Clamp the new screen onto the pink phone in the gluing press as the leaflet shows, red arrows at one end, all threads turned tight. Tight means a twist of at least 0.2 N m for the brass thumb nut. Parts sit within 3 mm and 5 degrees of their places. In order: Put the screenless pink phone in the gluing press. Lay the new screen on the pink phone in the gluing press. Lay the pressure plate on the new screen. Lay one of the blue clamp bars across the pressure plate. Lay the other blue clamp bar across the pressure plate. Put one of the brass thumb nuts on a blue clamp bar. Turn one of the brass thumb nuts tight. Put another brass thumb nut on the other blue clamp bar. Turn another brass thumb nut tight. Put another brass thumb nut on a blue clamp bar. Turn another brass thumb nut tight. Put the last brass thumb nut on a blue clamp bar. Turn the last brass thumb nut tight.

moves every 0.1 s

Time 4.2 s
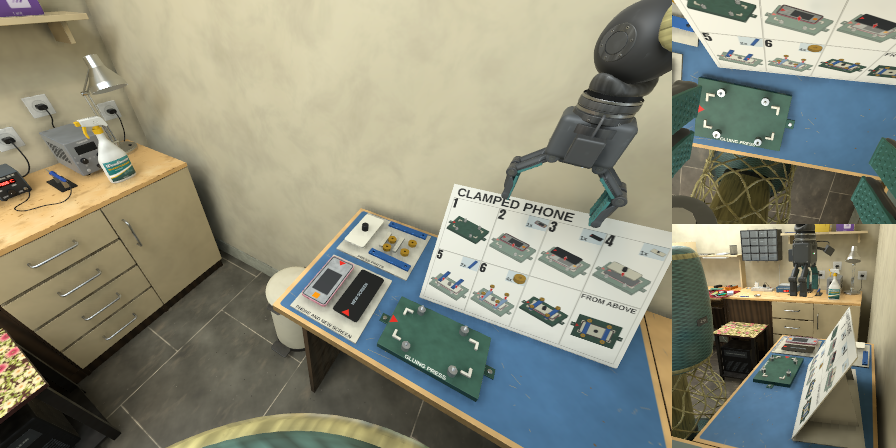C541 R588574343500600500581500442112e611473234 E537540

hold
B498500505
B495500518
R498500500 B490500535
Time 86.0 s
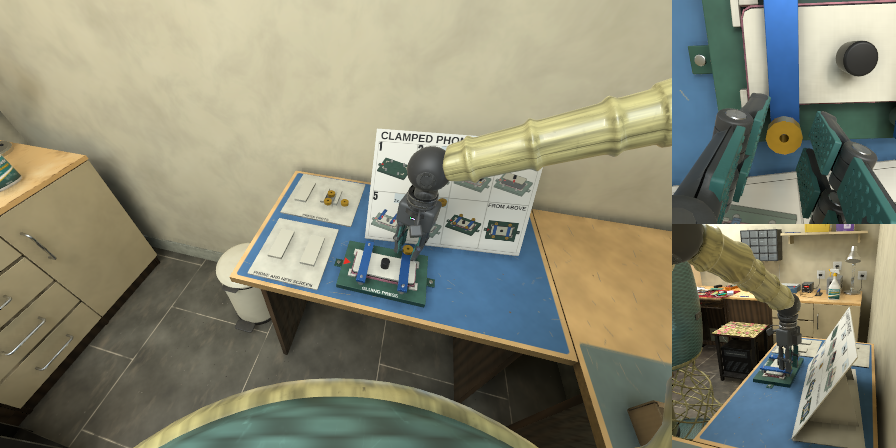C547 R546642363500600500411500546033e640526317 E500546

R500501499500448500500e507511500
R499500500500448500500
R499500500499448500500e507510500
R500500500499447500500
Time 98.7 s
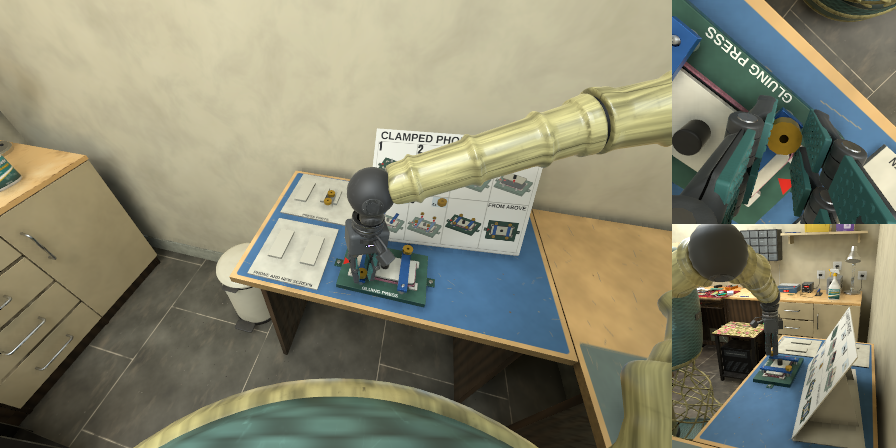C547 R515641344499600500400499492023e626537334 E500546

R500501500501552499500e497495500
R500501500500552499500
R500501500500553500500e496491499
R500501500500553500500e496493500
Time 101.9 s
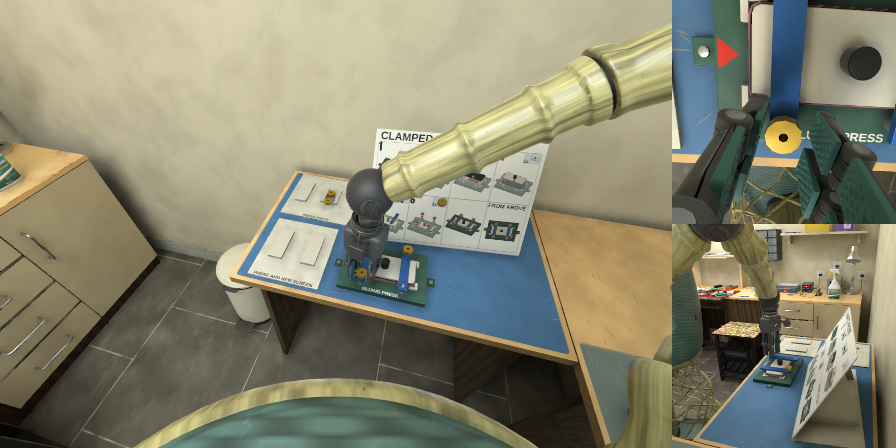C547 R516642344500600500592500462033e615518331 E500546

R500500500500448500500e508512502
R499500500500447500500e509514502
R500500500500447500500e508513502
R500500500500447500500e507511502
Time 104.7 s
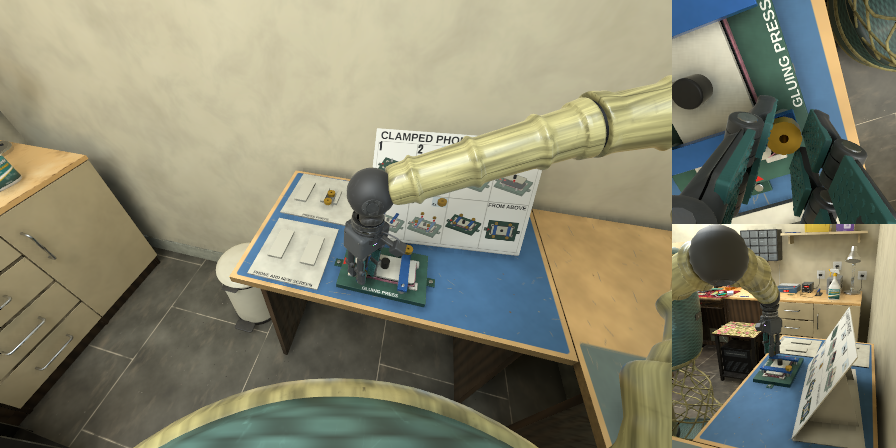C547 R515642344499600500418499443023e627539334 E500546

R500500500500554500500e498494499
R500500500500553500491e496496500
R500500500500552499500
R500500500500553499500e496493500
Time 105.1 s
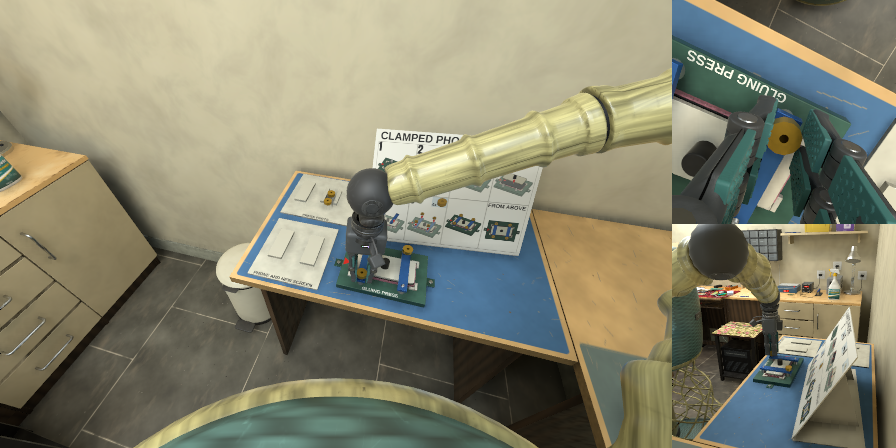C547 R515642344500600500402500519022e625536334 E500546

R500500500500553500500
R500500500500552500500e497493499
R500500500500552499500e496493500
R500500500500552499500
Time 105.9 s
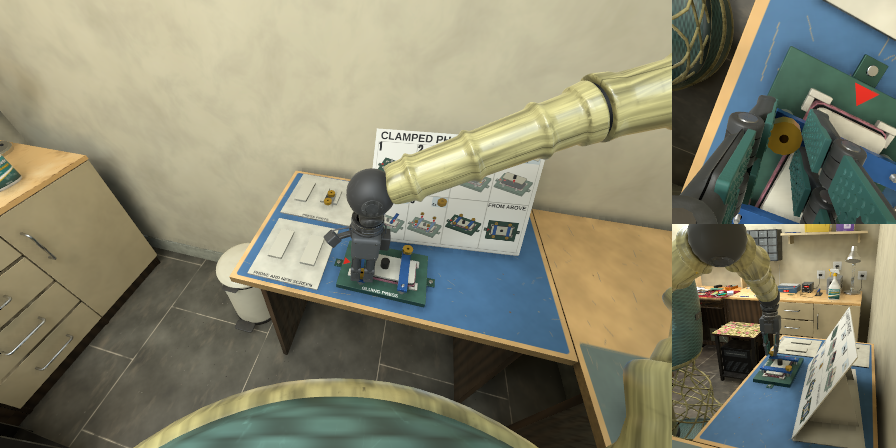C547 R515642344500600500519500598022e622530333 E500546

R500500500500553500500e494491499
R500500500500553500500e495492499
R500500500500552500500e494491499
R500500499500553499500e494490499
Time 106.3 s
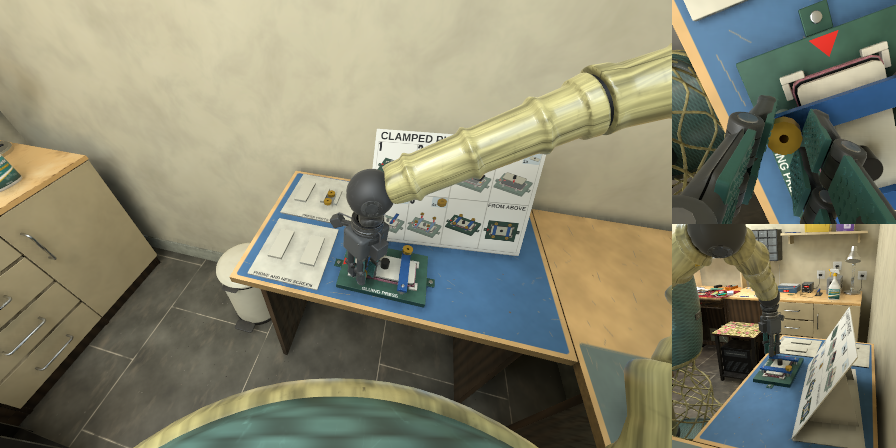C547 R515642344500600500583500556022e620526332 E500546

R500500499500553499500
R500500500500552500500e493489498
R500500499500552500500e494490498
R500500499500553500500e492489498
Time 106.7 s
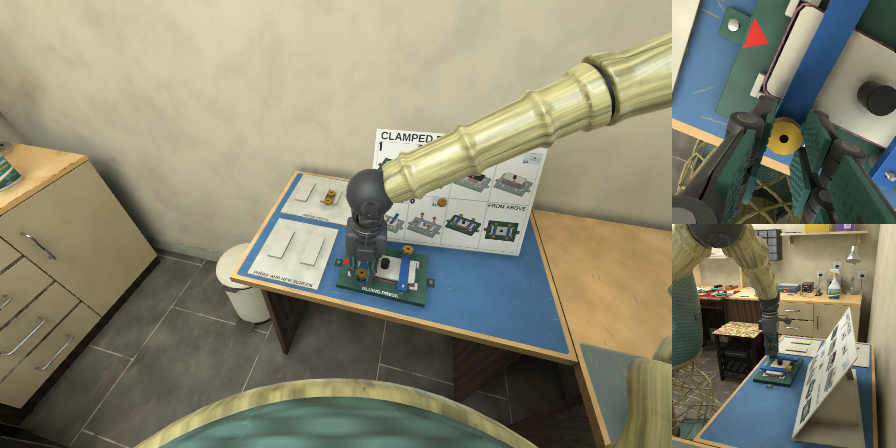C547 R515642344500600500598500481022e617521332 E500546

R500500499500553499500e491488498
R500500499500552499500
R500500499500552500500e490487497
R500500499500553500500e491487497
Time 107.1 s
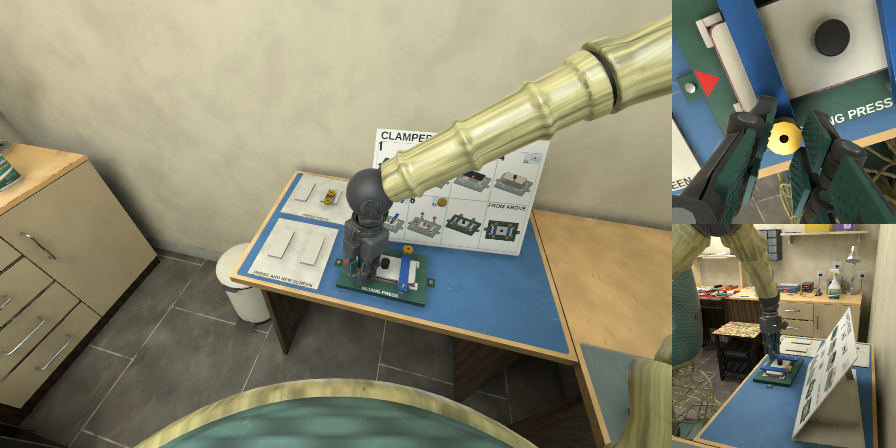C547 R515642344500600500547500412022e612514330 E500546

R500500499500551500500e489486497
R500500499500535500500
hold
hold
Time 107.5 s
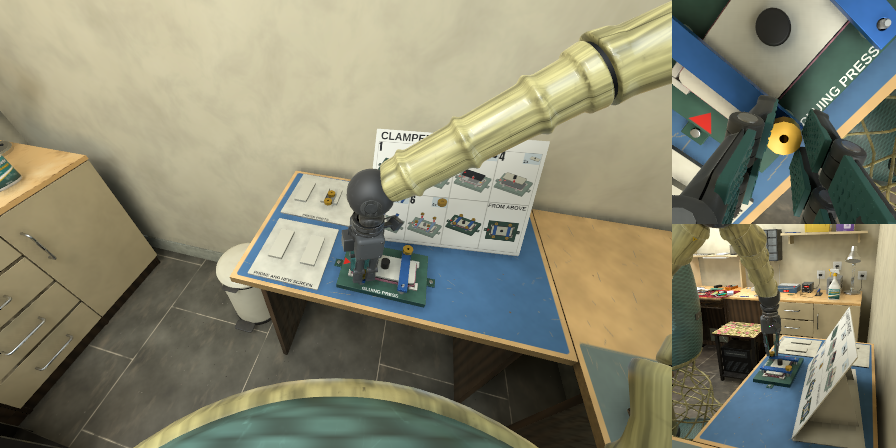C547 R515642344500600500518500402022e610511329 E500546

hold
R500500499500478500511e506508502
R500500499500456500500e511515504
R500500500500447500500e511516504
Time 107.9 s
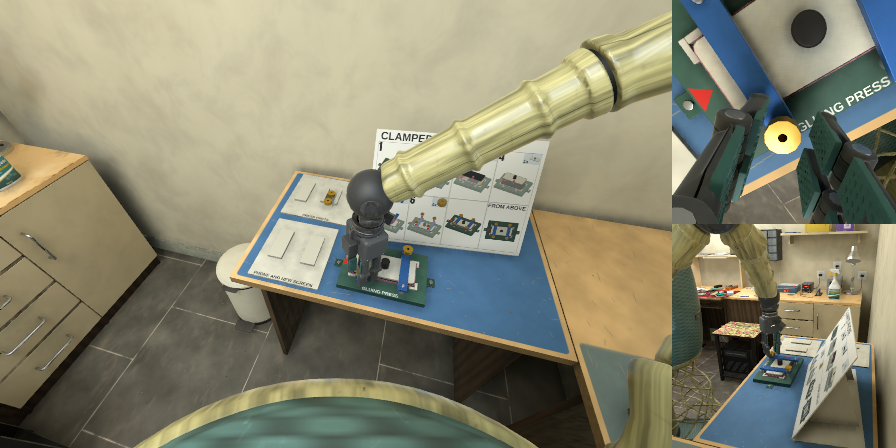C547 R515642344500600500556500417033e612514330 E500546

R500500500500447500500e510515503
R499500500500448500500e509514503
R500500500500448500500e508513503
R500500500500447500500e508511502
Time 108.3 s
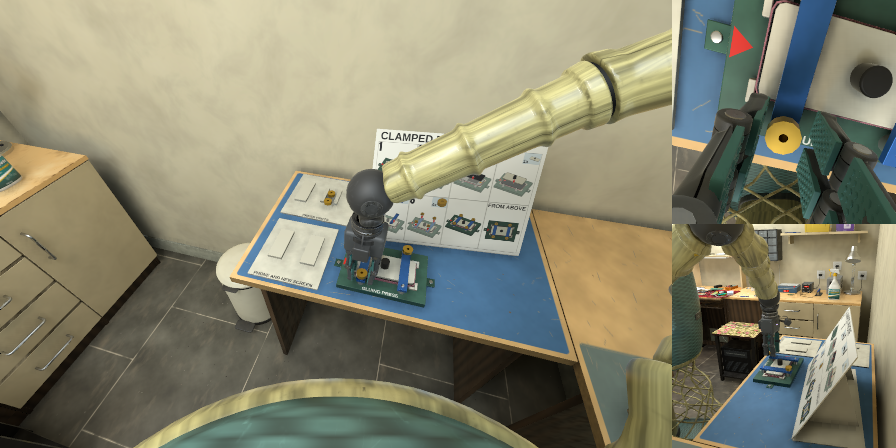C547 R515642344500600500598500481033e616520331 E500546

R500500500500448500500e507512502
R499500500500448500500e507512502
R499500500500448500500e506511502
R500500500500447500500e506511502
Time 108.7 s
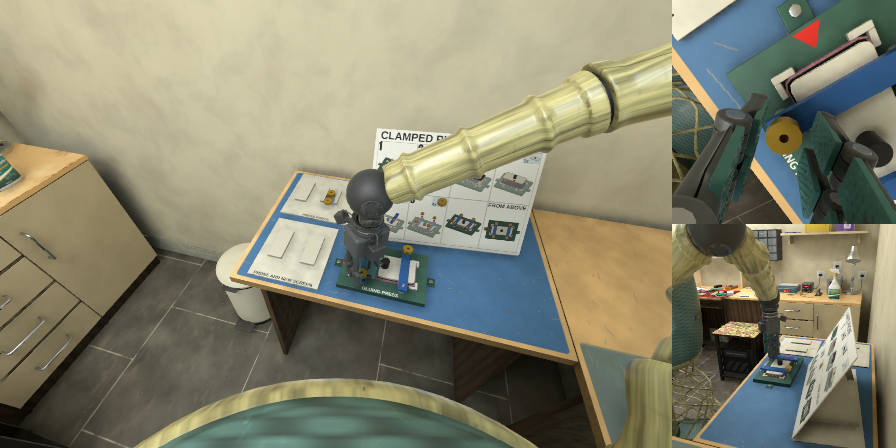C547 R515642344500600500583500556033e619525332 E500546

R500499500500447500500e505511502
R500500499500448500500
R500501500500448500500e505509501
R499500500500448500500e506512502
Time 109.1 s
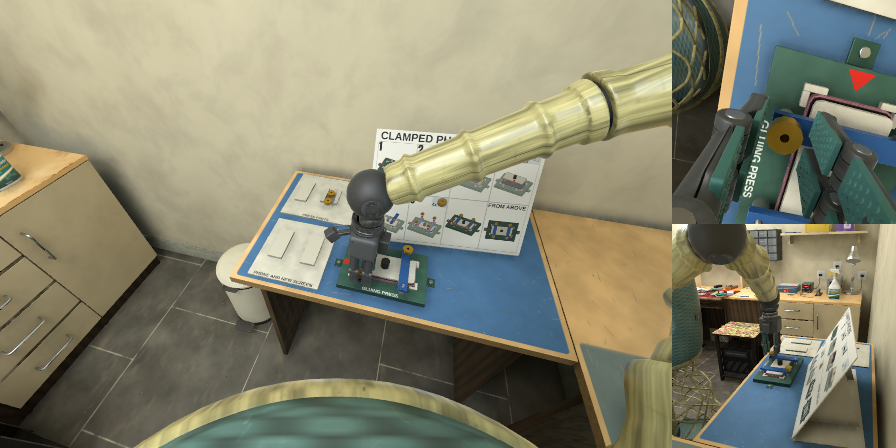C547 R516642344500600500519500598033e622529333 E500546

R500500500500447500500
R500500500500447500500e504508501
R499499500500448500500
R499500500500448500500e505508501
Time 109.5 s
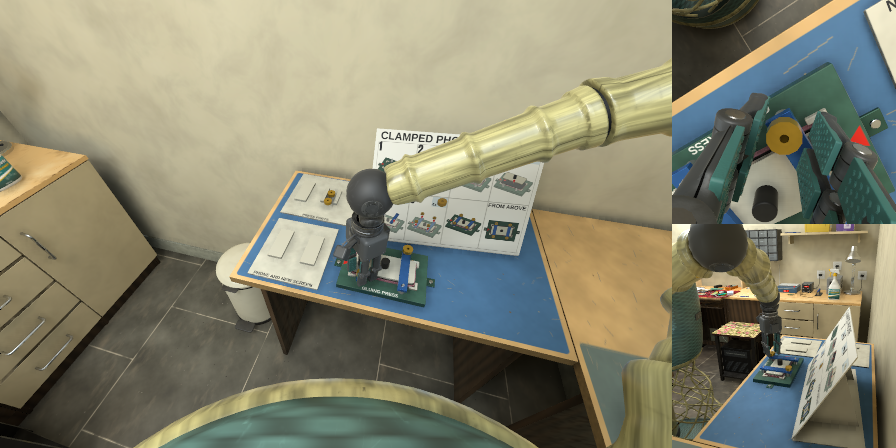C547 R515642344500600500444500583033e623532333 E500546

R500500500500448500500e505510501
R500500499500448500500
R500500500500447500500e504507501
R499500500500447500500
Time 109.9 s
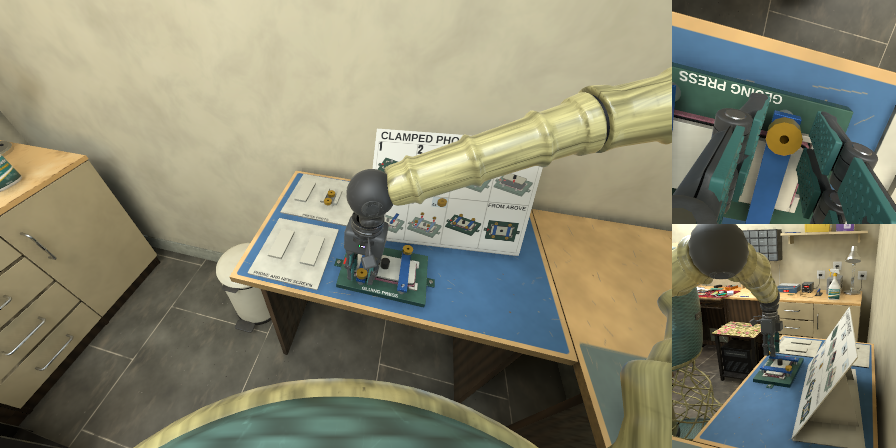C547 R516642344500600500402500519033e625536334 E500546

R500500500500448500500e503509501
R500500500500448500500
R500500500500448500500e503508501
R499499500500448500500
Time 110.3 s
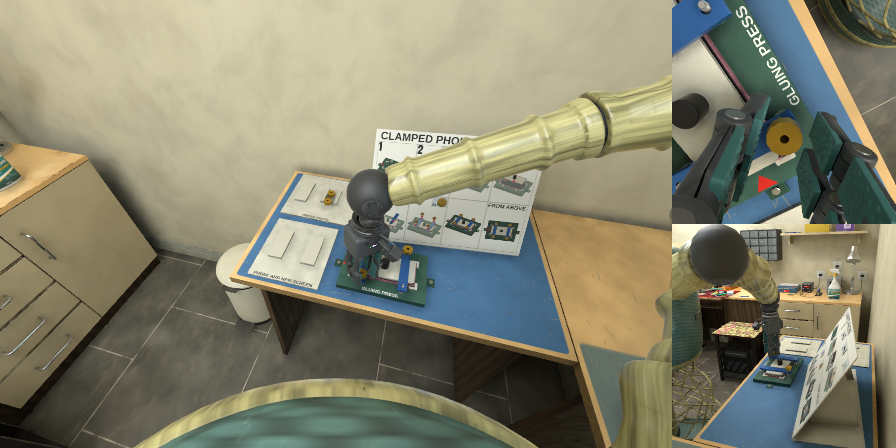C547 R515642344500600500417500444033e626539334 E500546

R500500500499447500500e502508501
R500500500499457500500
R500500500500478500500
R499500500501504500483
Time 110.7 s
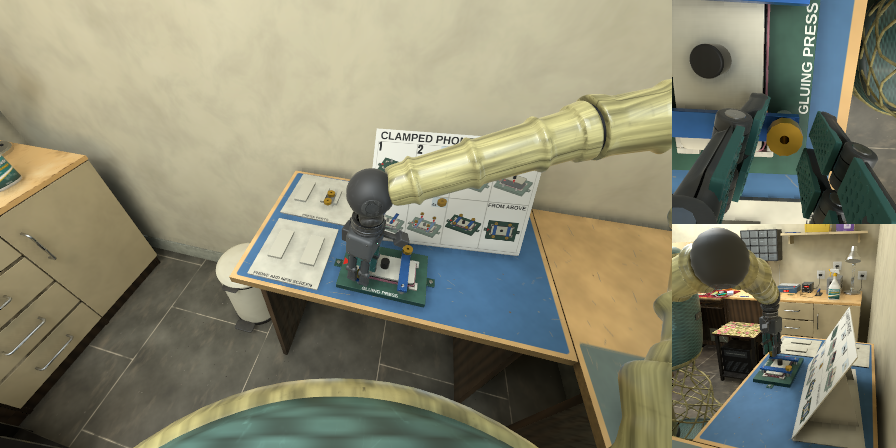C547 R515642344500600500452500412033e627540334 E500546

R499500499500530500500e500499500
R500500499500547500500
R500500499500552500500e499495499
R500500499500553500500
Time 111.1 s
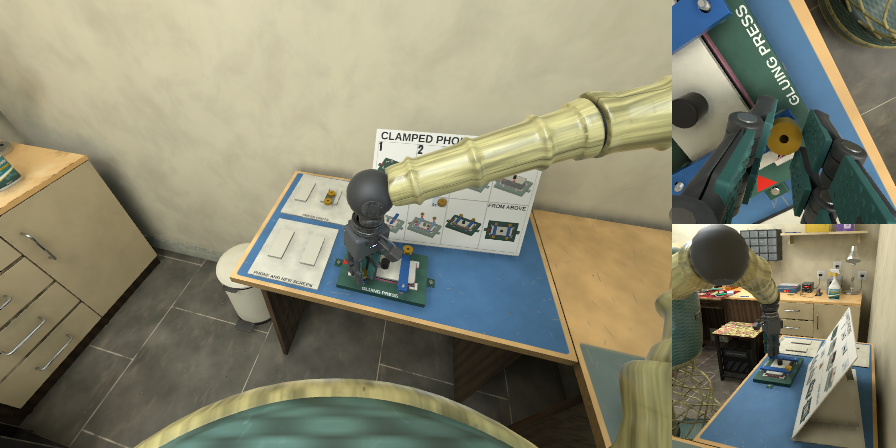C547 R516642344500600500408500461023e626539334 E500546

R500500499500553500500e498495499
R500500499500553500490
R500500499500552500500e497494499
R500500499500553500500e497493499
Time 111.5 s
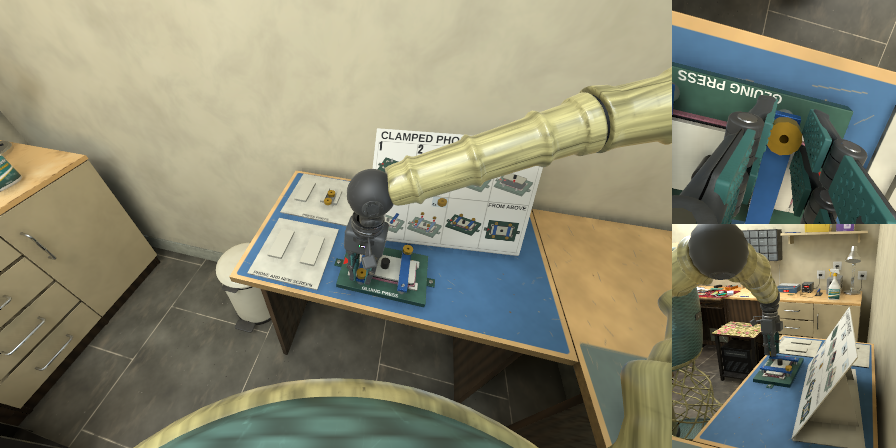C547 R515642344499600500407499537023e625536334 E500546

R500500500500553500500e496495500
R500500500500553500500
R500500500500552500500e496492499
R500500500500553499500e496493500
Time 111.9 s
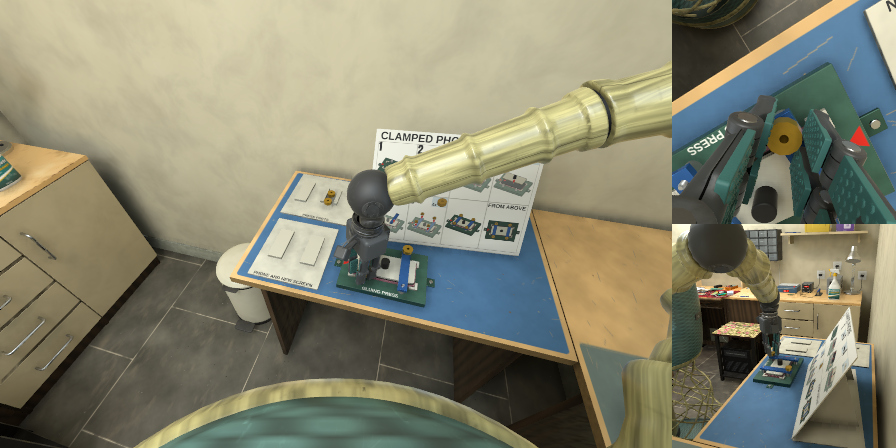C547 R516642344499600500461499592022e624533333 E500546

R500500500500553499500
R500500500500553500500e495491499
R500500500500552500500
R500500500500552500500e495492499
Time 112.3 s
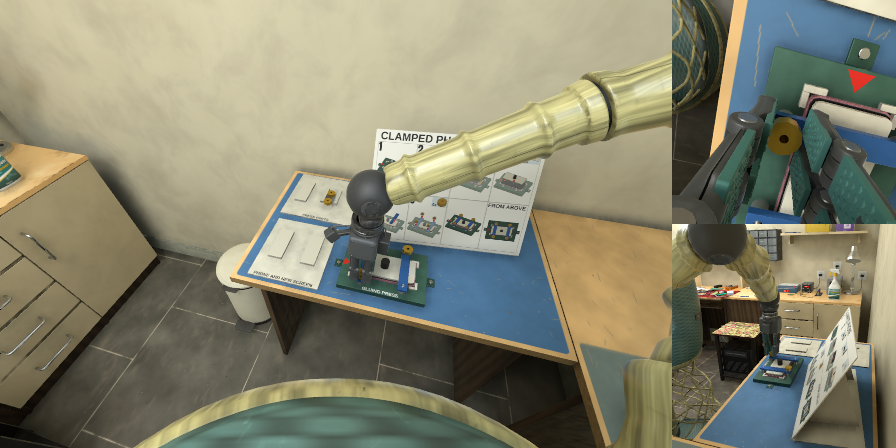C547 R515642344500600500538500593022e621529333 E500546

R500500500500553500500e495492499
R500500500500553500500e494491499
R500500500500552500500e494489498
R500500500500552500500e494490498
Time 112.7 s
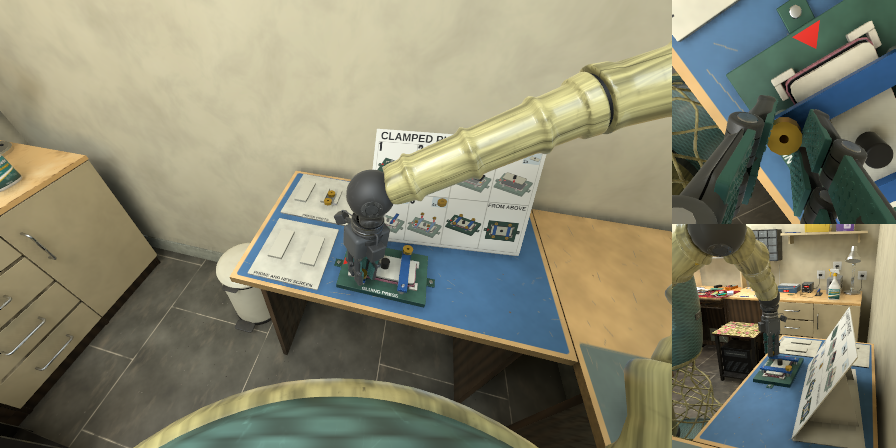C547 R515642344500600500592500539022e619525332 E500546

R500500500500553499500e493490499
R500500500500553499500
R500500500500553500500e493488498
R500500500500552500500e493490498
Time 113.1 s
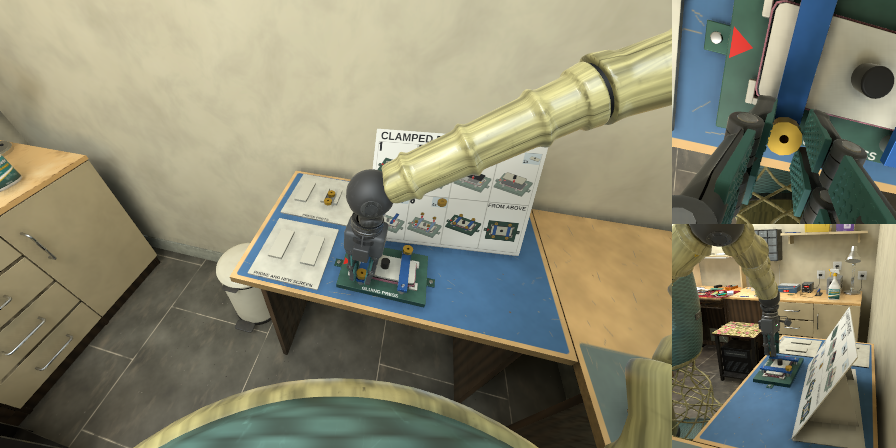C547 R515642344500600500592500462022e616520332 E500546

R500500499500552500500e492487497
R500500499500552499500e491488498
R500499499500553499500
R500499499500551500500e490486496
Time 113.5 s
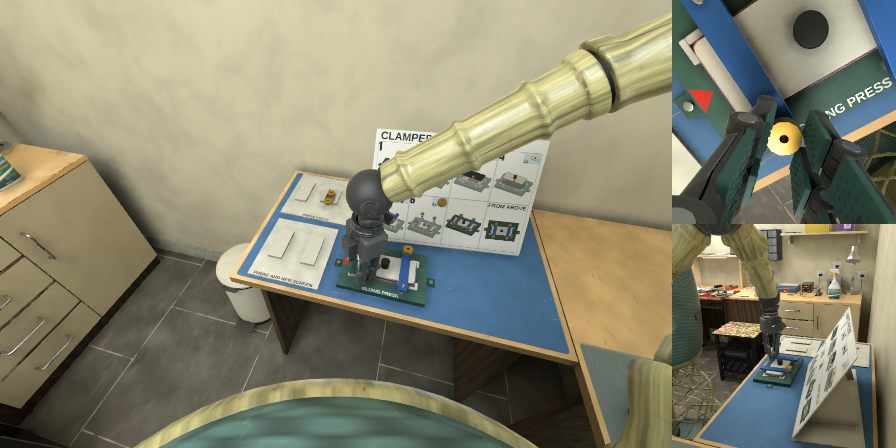C547 R515642344500600500539500408022e612515330 E500546

R500499499500535500500
R500499499500514500500
R500499499500503500500
hold
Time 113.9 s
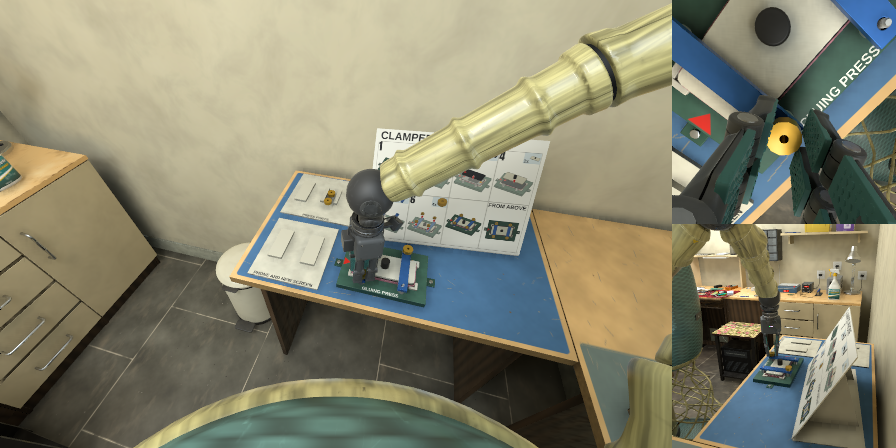C547 R515642344500600500517500401022e610512329 E500546

R500499499500498500510
R500499499500482500500e505505501
R500499500500461500500e509512503
R500500500500450500500e511515504
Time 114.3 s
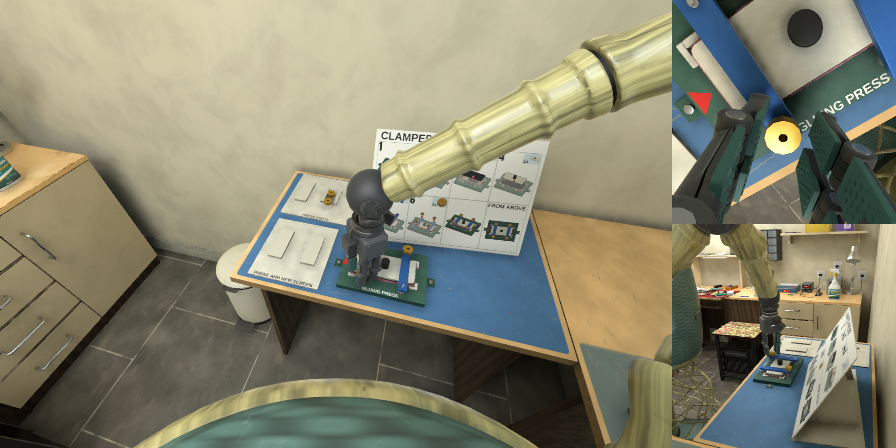C547 R516642344500600500552500415033e612514330 E500546

R500501500500448500500e510515504
R499500500500447500500e509514503
R500500500500447500500e508513502
R500500500500448500500e508512502
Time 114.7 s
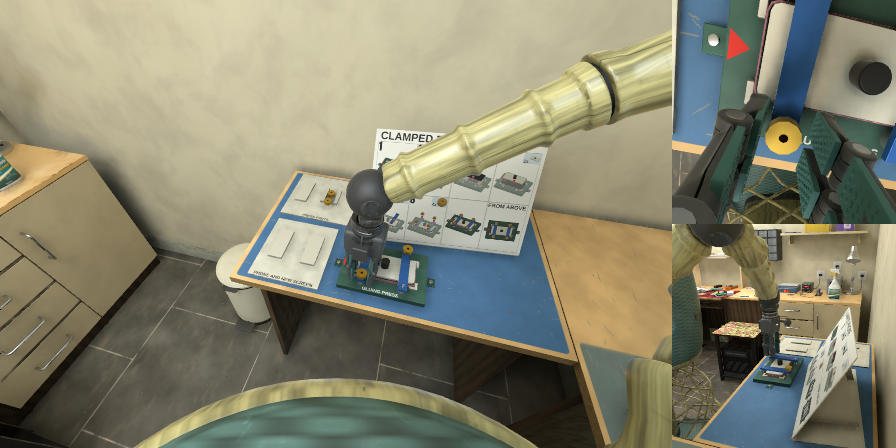C547 R516642344500600500597500477033e616520331 E500546

R500500500500448500500e507511502
R499500500500448500500e506511502
R500500499500447500500e506511502
R500500500500447500500e505511502
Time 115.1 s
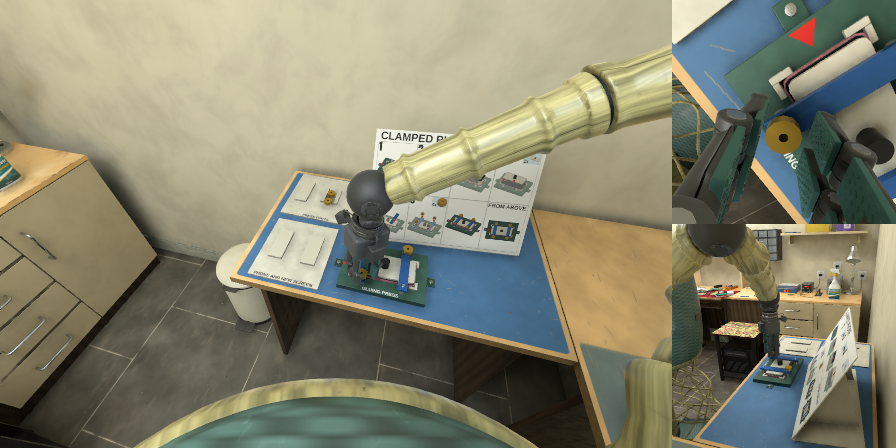C547 R516642344500600500585500553033e619525332 E500546

R499500500500448500500e505510502
R500500500500448500500e505510501
R500500500500447500500e505509501
R500500500500447500500e505509501
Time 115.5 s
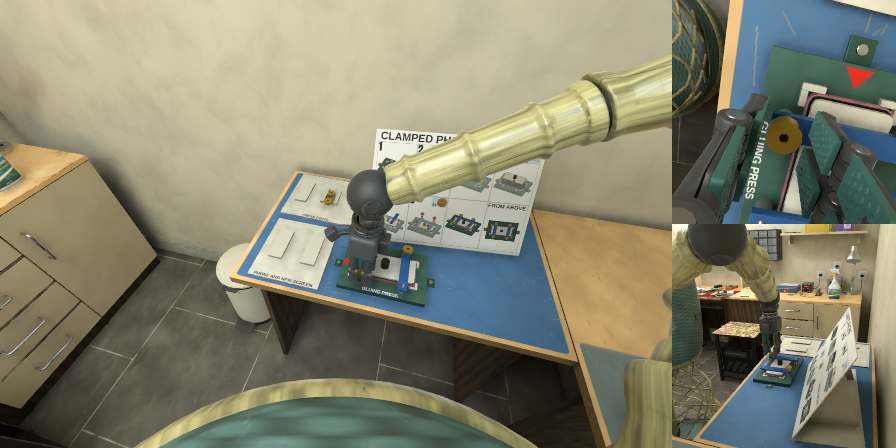C547 R515642344500600500522500597033e622529333 E500546

R499500500500448500500e505508501
R499500500500448500500e504508501
R500499499500448500500e504508501
R500500499500448500500e504508501
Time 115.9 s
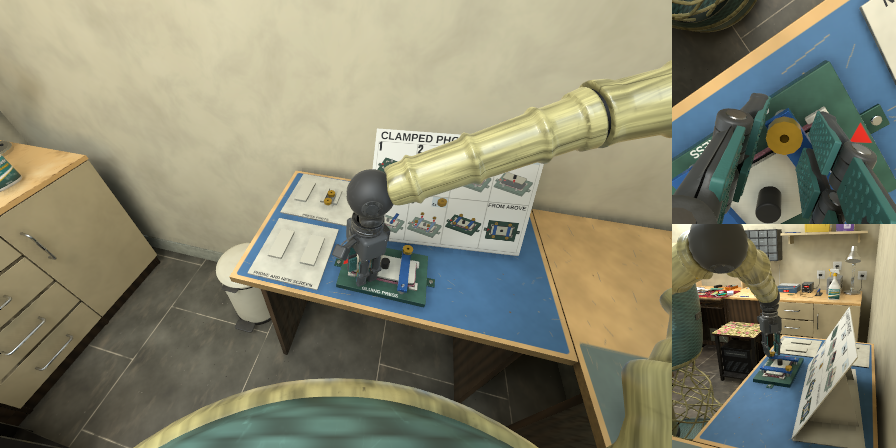C547 R515642344500600500448500585033e624533333 E500546

R500500500500447500500e504508501
R500500500500447500500e504507500
R500500500500447500500e502508501
R499500500500448500500
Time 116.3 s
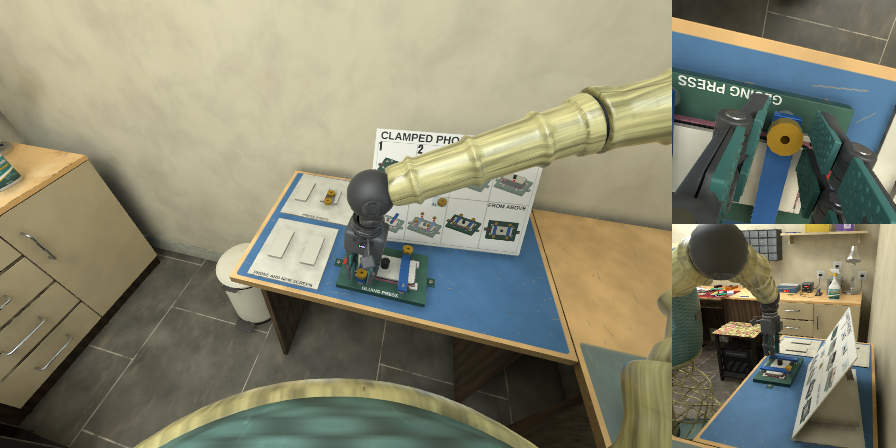C547 R516642344500600500403500523033e625536334 E500546

R499500500500448500500e503507501
R500500500500447500500
R500500500500447500500e503508501
R500499500500448500500
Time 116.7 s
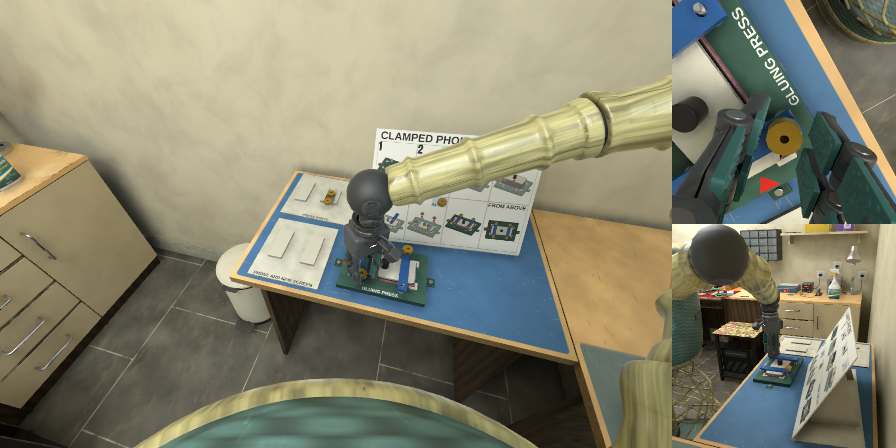C547 R515642344500600500415500447033e626539334 E500546

R500500500500448500500e502508501
R500500500500454500500
R500500499500473500500
R499500500500498500484
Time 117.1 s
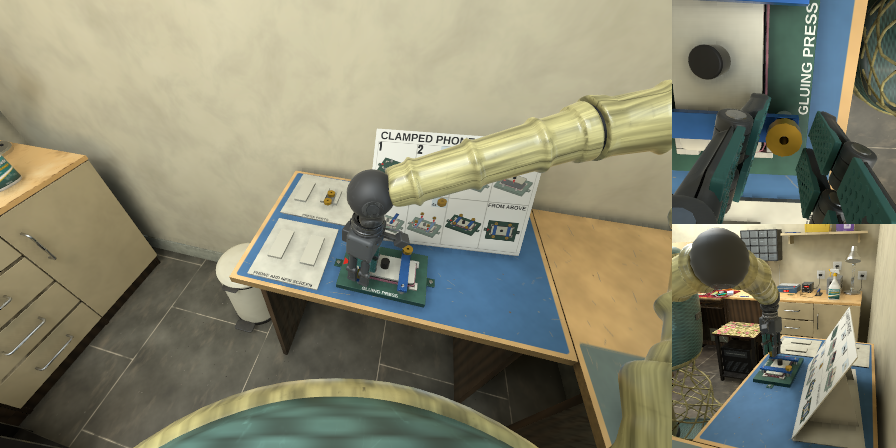C547 R516642344500600500453500412033e627540334 E500546

R499500500500525500500e499500500
R500500500500544500500
R500500499500552500500e500495499
R500500499500553500500
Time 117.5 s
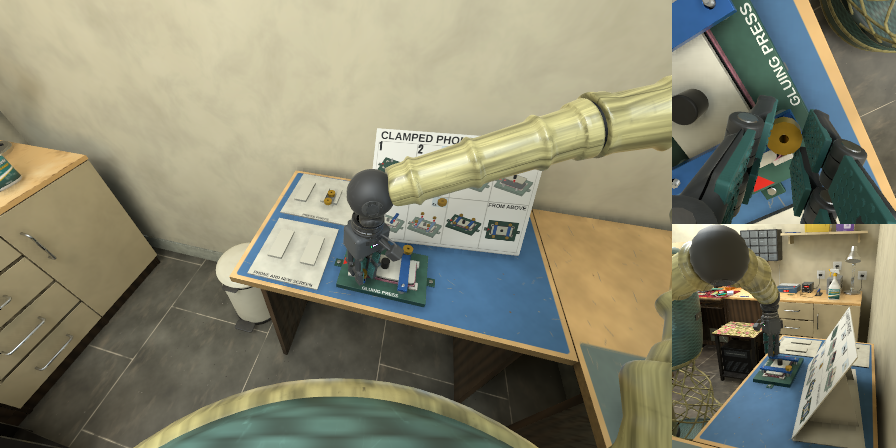C547 R515642344500600500409500458022e626539334 E500546

R500500499500553500491e497496500
R500500499500553500500
R500500500500553500500e496495500
R500500500500552500500
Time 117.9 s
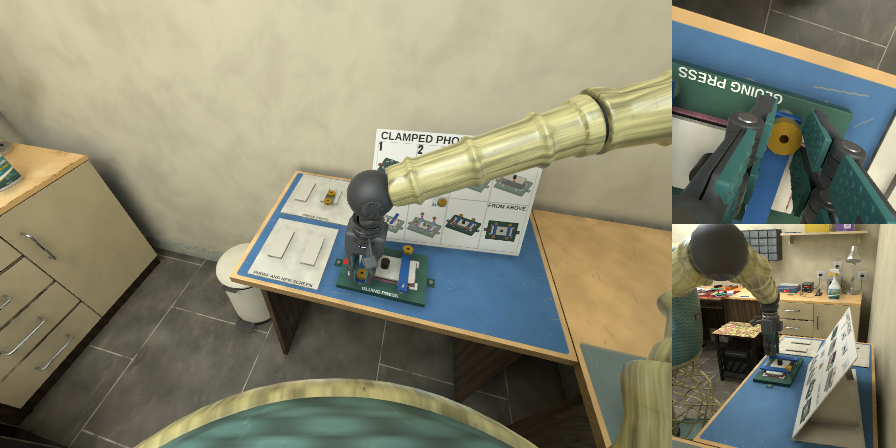C547 R515642344499600500406499534022e625537334 E500546

R500500500500552500500e496493499
R500500500500553500500e496493499
R500500500500553500500e496492499
R500500500500552500500e496491499
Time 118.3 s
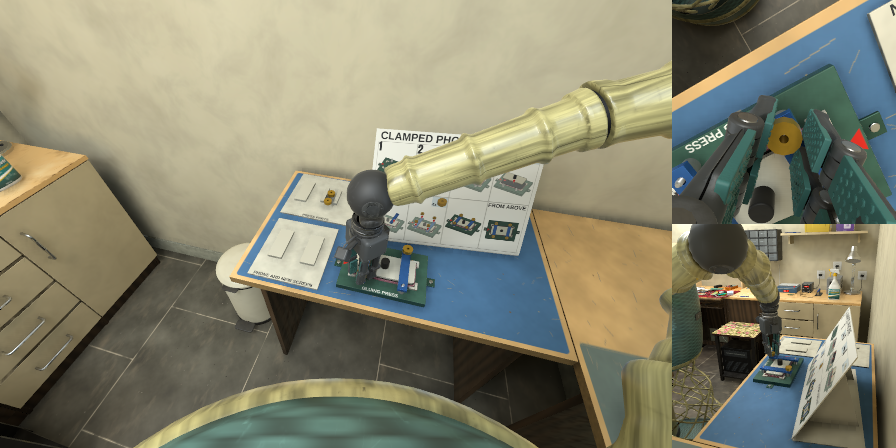C547 R515642344499600501458499591022e624533333 E500546

R500500500500552500500e496492499
R500500500500553500500e496492499
R500500500500553500500e494494500
R500500500500553500500
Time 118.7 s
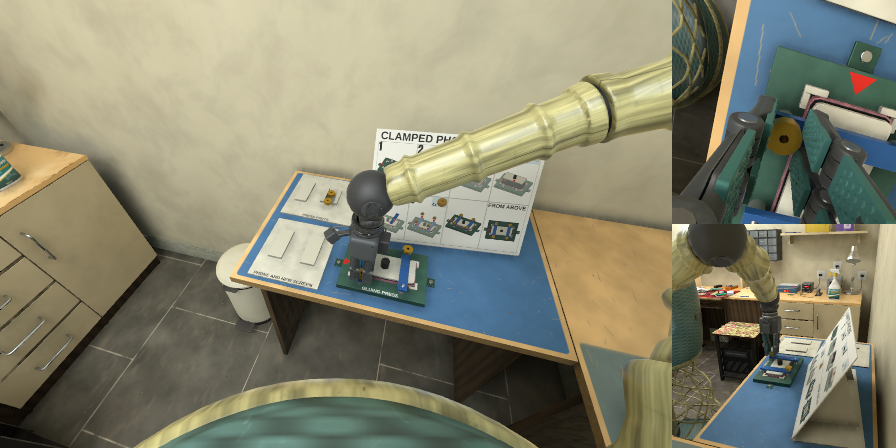C547 R515642344500600501535500594022e622530333 E500546

R500500500500552500500e494491499
R500500500500552499500e495493500
R500500500500553500500
R500500500500553500500e494489498
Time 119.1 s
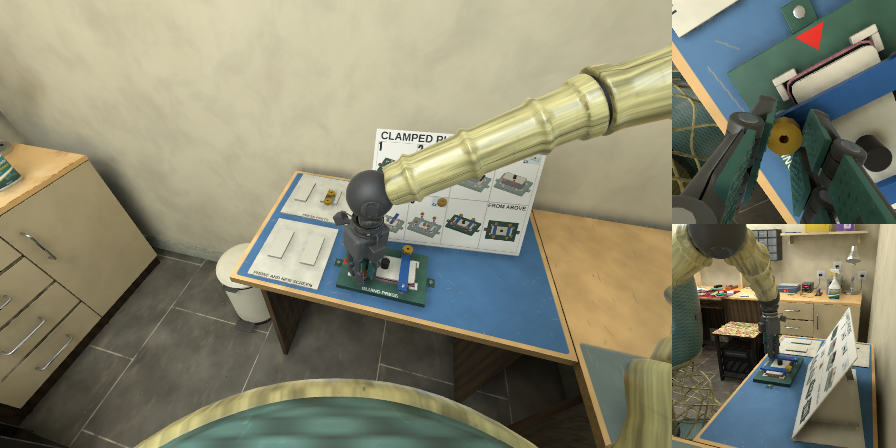C547 R515642344500600500591500542022e620526333 E500546

R500500500500552500500e494490498
R500500500500552500500e493490499
R500500500500553500500e493489498
R500500500500552500500e492489498
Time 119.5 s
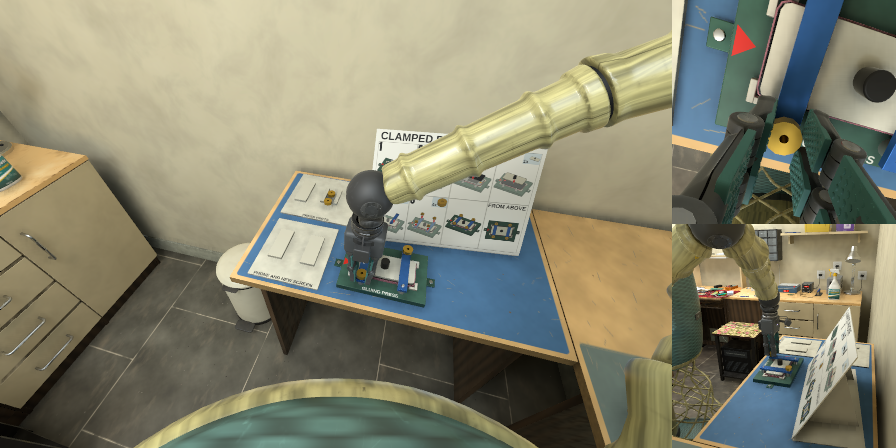C547 R515642344500600500594500466022e617521332 E500546

R500500500500552500500e492488498
R500500500500553500500e491487498
R500500499500553500500e491487497
R500500499500553500500e490487496
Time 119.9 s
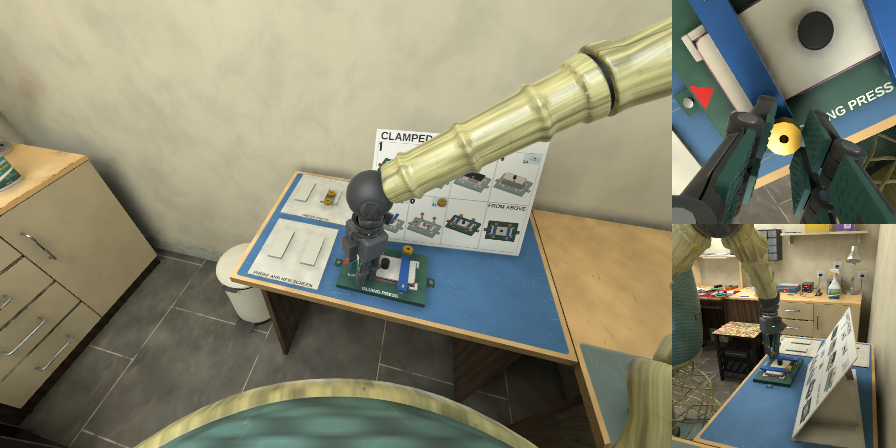C547 R515643344500600500542500409022e613516331 E500546

R500500499500539500500
R500500499500517500500
hold
hold
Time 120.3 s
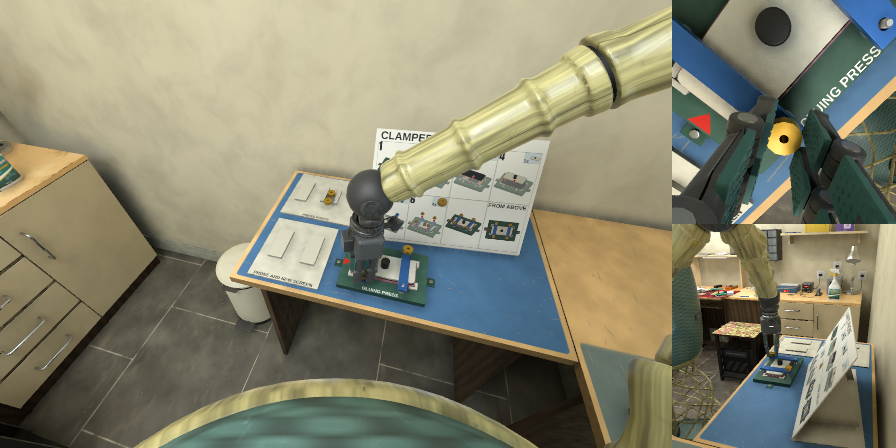C547 R515642344500600500518500402022e611513330 E500546

R500500499500478500511e505507502
R500500499500456500500e510512503
R500500500500447500500e511515504
R500500500500447499500e510515504
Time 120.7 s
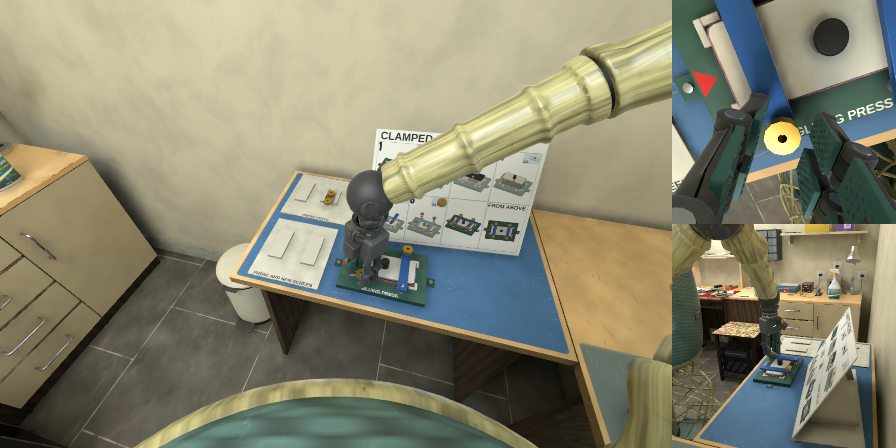C547 R515643344500600500571500430033e614517331 E500546

R500500500500448500500
R499500500499448500500e508513503
R499499500500447500500
R500500500500448500500e507511502
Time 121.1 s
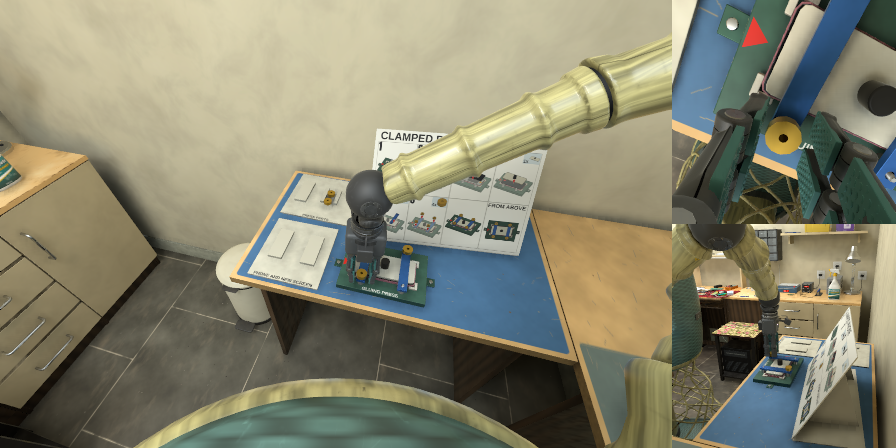C547 R515642344500600500600500501033e617522332 E500546

R500500500500448500500e508512502
R500500500500448500500e507512502
R499500500500447500500
R499500500500447500500e505509501
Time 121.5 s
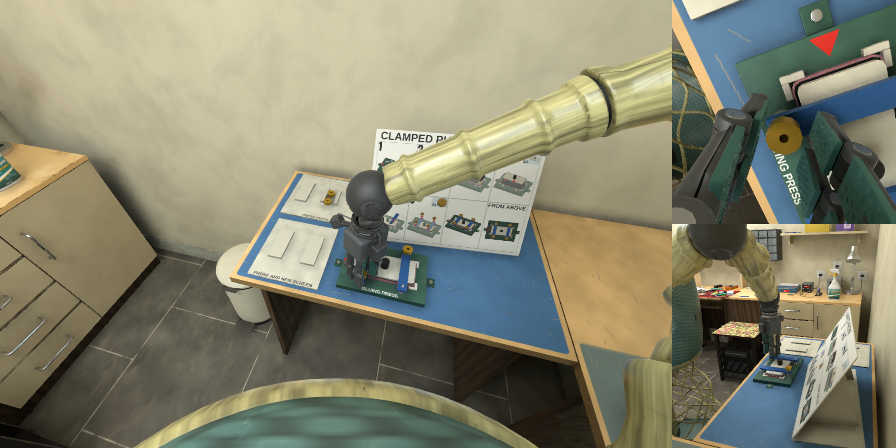C547 R515643344500600500570500571033e620527333 E500546

R500500500500448500500e506511501
R501500500500448500500e506510501
R500500500500447500500e505509501
R499500499500447500500
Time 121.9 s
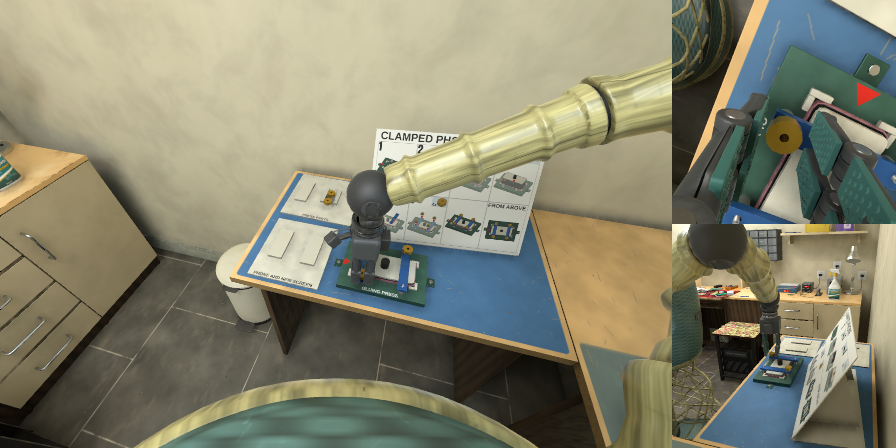C547 R516642344500600500499500600033e623531333 E500546

R499500500500448500500e504508501
R500499500500448500500e505509501
R500500500500448500500e505509501
R500500500500447500500
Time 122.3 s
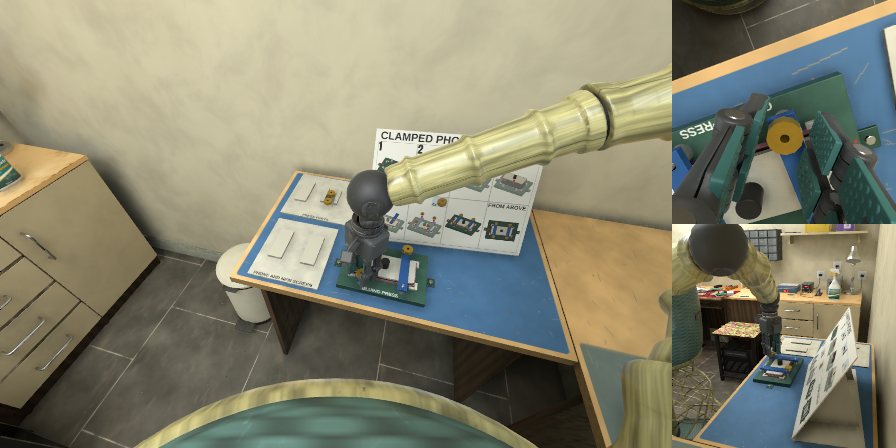C547 R515642344500600500429500570033e624534334 E500546

R499500500500447500500e503507501
R499500500500448500500e505508501
R500500500500448500500e504508501
R500500500500447500500e503507501
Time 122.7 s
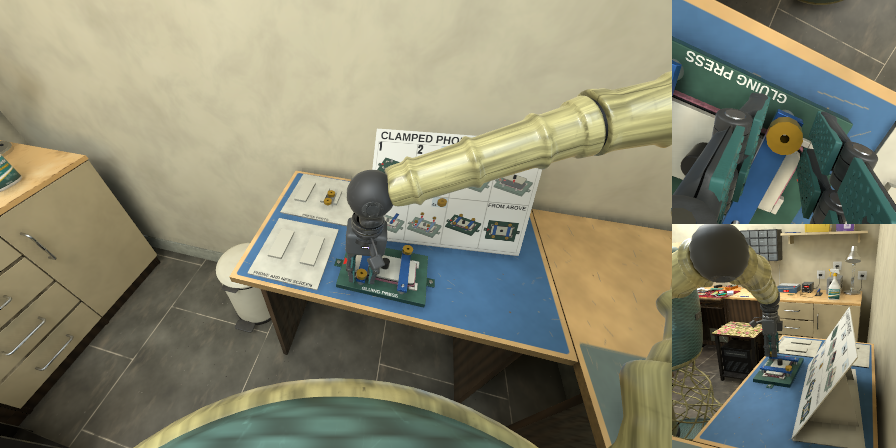C547 R515643344500600500400500500033e626537334 E500546

R500500499500447500500e503506500
R500500499500448500500e503506500
R500500500500448500500e502507501
R499500500500447500500e502506501
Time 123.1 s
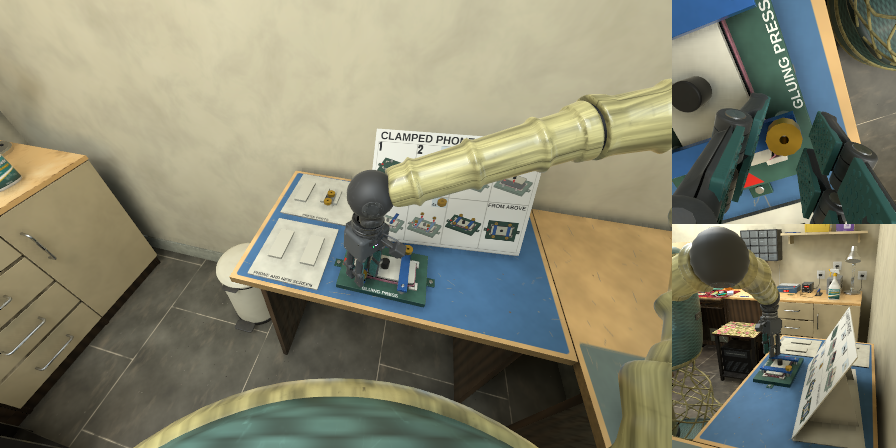C547 R516643344500600500430500429033e627540334 E500546

R499500500499457500500
R500500500500478500500
R500499500500504500483e501501500
R500500500500530500500e500499500
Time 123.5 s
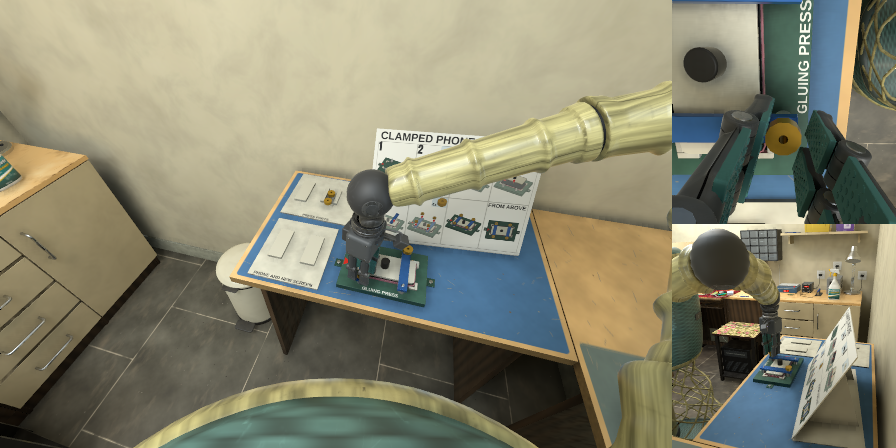C547 R515642344500600500444499417023e627541334 E500546

R500500500500547500500e497497500
R500500500500552500500
R500500500500553500500e497494499
R500500500500553499500
